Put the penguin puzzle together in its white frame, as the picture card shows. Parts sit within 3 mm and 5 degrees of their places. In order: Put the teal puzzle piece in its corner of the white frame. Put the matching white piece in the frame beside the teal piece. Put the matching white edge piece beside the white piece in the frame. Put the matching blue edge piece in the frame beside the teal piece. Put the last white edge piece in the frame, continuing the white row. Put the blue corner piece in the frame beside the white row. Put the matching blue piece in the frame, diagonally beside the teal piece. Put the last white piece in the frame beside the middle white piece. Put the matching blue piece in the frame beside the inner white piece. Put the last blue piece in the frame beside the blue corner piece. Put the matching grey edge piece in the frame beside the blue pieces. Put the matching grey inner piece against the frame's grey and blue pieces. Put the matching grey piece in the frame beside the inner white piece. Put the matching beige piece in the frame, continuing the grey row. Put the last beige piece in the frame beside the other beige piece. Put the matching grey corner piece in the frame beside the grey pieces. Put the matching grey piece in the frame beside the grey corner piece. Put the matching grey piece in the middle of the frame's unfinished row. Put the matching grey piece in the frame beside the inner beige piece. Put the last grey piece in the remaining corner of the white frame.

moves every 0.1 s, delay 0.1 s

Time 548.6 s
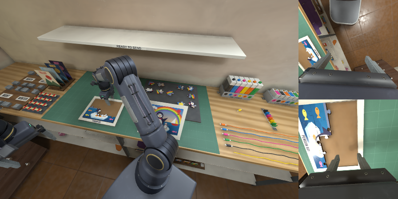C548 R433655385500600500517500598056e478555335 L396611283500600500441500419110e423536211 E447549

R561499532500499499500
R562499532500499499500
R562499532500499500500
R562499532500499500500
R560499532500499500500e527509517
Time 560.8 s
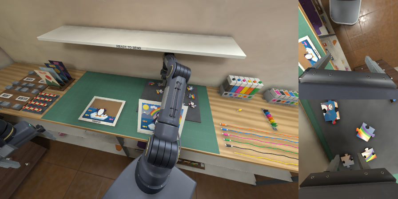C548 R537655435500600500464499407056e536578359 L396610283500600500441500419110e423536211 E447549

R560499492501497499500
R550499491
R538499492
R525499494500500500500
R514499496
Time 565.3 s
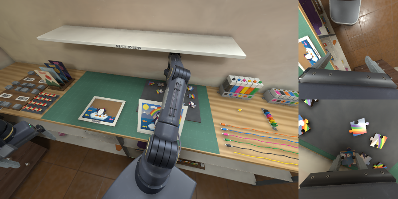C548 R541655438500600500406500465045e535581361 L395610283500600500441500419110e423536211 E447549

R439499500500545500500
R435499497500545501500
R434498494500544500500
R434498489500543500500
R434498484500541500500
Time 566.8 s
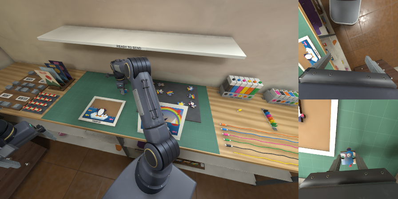C548 R447655405500600500497500600045e488562348 L396611283500600500441500419110e423536211 E447549

R464501441500512500500e483484476
R470503442500509500500
R476506445500506500500
R482509453
R488509462500502500500
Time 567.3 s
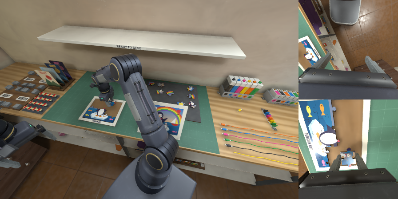C548 R429657376500600500516500599045e480554335 L396611283500600500441500419110e423536211 E447549

R493508474
R497505485
R499502492
R500500497
hold
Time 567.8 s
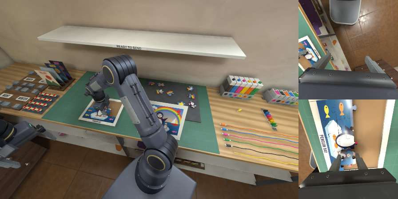C548 R426660364500600500518500598045e477552331 L396611283500600500441500419110e423536211 E447549

hold
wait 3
R501500500
R502500500
hold
hold
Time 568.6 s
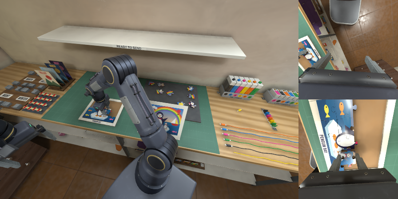C548 R426661364500600500518500598045e477553331 L396611283500600500441500419110e423536211 E447549

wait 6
R500501500
R500504500
R501508500
R501510499
R501506499
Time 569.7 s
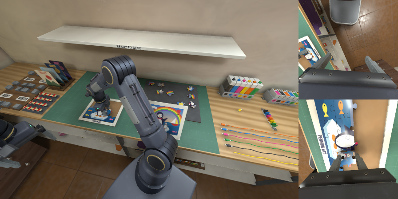C548 R426663364500600500518500598045e476553331 L396611283500600500441500419110e423536211 E447549

hold
hold
R500499500500500500511
hold
hold
R501500499
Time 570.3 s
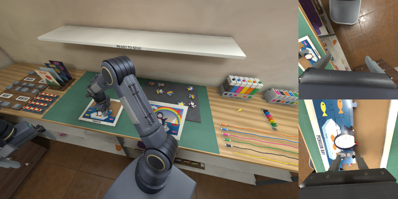C548 R426664364500600500518500598055e476554332 L396611283500600500441500419110e423536211 E447549

R501499499
R501494499
R502488501500498500500
R506483508500493500500
R512482516500486500500
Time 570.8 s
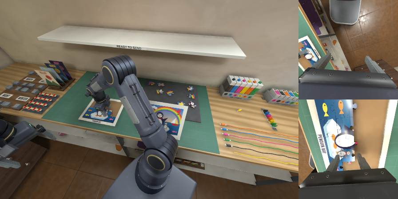C548 R426661365501600500516500599056e477553331 L396611283500600500441500419110e423536211 E447549

R520485526500476501500
R528489535500467501500e527504521
R535494540500461500500
R539496543500457500500
R542498540500455500500
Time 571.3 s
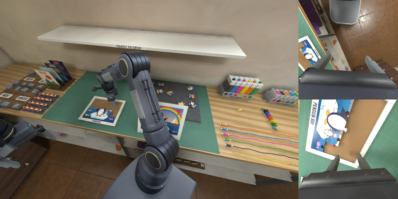C548 R439655382500600500463500593056e488553339 L396610283500600500441500419110e423536211 E447549

R545499538500455500500
R549499535500455500500
R549499532500456500500
R552499528501455500500
R554499524501455500500
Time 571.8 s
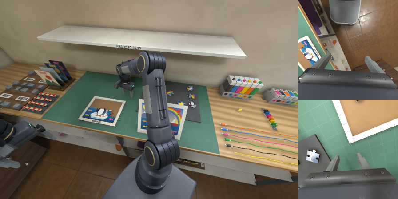C548 R463655401500600499408500539056e503557347 L396610283500600500441500419110e423536211 E447549

R556499519500455500500
R556499515500456500500
R559499510501455500500e535501499
R559499505501455500500e535500496
R558499498500456499500e532497492
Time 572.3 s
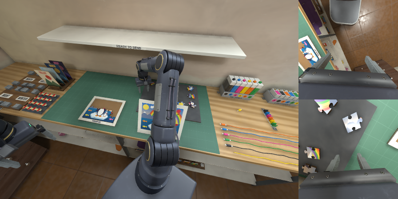C548 R492655410499600500408499461056e521558349 L396610283500600500441500419110e423536211 E447549

R558499493500455499500
R557498487500455500500
R556499481500455500500
R554499475500455500500
R551499470500456500500
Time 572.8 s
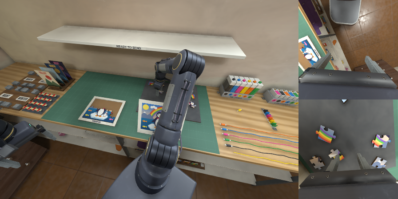C548 R522655405500600500465500406056e536555342 L396611283500600500441500419110e423536211 E447549

R546499466500456500500
R544499461500455500500
R541499456500455500500
R537499454500456500500
R531499454500459500500
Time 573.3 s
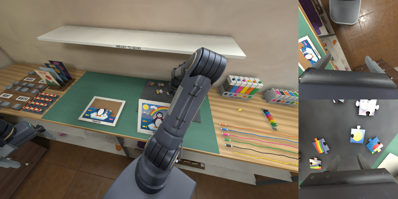C548 R546655386500600500543500409056e544547328 L395611283500600500441500419110e423536211 E447549

R524499458500464500500
R518499464500470500500
R512499473500478500500
R507499483500487500500
R504499491500493500500
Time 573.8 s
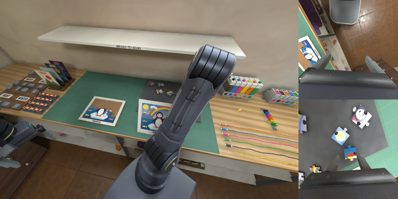C548 R556655368500600500583500444056e541540317 L395611283500600500441500419110e422536212 E447549

hold
R500499498500499500500
hold
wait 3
R500504499
R500510498
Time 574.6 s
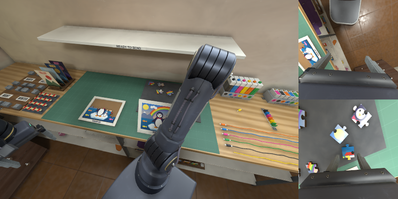C548 R557655367500600500585500447056e541539316 L395611283500600500441500419110e423536212 E447549

R500515498
R500516498
R500514499e512508505
R500511499
R501506499
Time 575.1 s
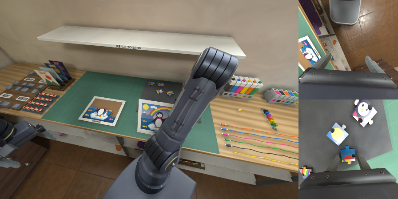C548 R557663367500600500585500447056e545542319 L395610283500600500441500419110e423536212 E447549

R500503498
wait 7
R500499499500500500460
R500499499500500500460
R500499499500500500460
hold
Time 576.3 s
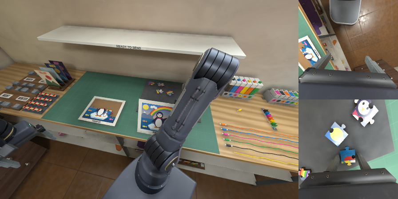C548 R557664367500600500585500447056e547544320 L395610283500600500441500419110e423536212 E447549

R500499499500500500460
R500499499500500500490
R500496499500500500490
R499490499500500500490
R495484504501504500500
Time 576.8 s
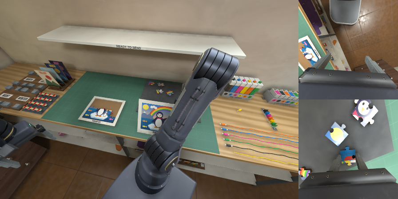C548 R556663367500600499585500447045e546543320 L395610283500600500441500419110e422536212 E447549

R489481511501510500500
R479482520500518500500
R468486530500526500500
R456491536500533500500
R448495535500537500500
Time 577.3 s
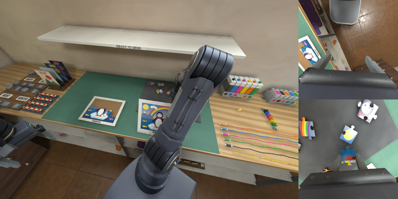C548 R546655377500600500565500424045e542542320 L395610283500600500441500419110e423536212 E447549

R442497532500540500500
R439498526500540500500
R437499520501540500500
R433499514501541500500
R432499507500541501500
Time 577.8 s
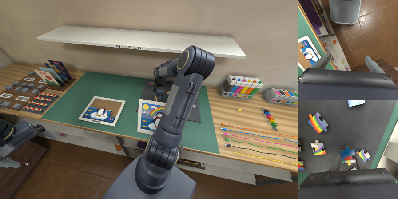C548 R514655391501600500500500400045e538547333 L395610283500600500441500419110e423536211 E447549

R433498501500540501500e478508520
R432499494500541500500e475507517
R433499488501541500500e471506514
R435499482501540500500
R436498477500541501500
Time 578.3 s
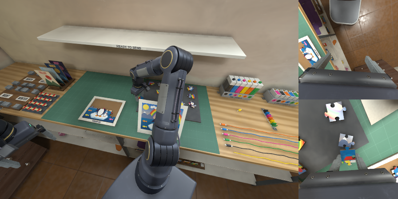C548 R479655389501600500434500425045e525551342 L396611283500600500441500419110e423536211 E447549

R438499471500541501500
R440501466500541500500
R446504463500539500500
R452506463500536501500
R462508467500530501500
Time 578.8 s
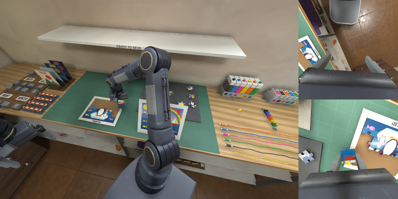C548 R449656373501600500401501486045e507552343 L396610283500600500441500419110e423536211 E447549

R472509472500524500500
R482507481500516500500
R490505488500509501500e492503501
R496502494500504501500
R500501498500502500500
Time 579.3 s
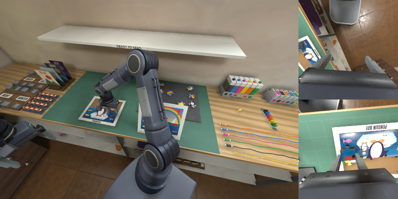C548 R438660362500600500402500517045e496552341 L396610283500600500441500419110e423536211 E447549

hold
hold
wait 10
R501501500
R501504501500501500500
R501508501
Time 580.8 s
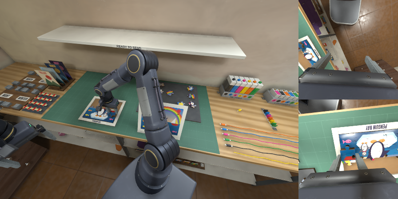C548 R438661362500600500402500519045e495553341 L396610283500600500441500419110e423536211 E447549

R501509500
R501507499
hold
hold
hold
